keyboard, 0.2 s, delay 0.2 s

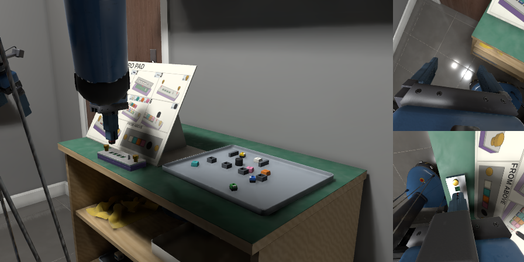R -243 256 935, 0 100 0, 68 0 73, 3. L -544 182 995, 0 88 47, 87 23 -43, 94. Camera 329, 0 25 97, 100 0 0

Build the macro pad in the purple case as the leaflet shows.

R> x3
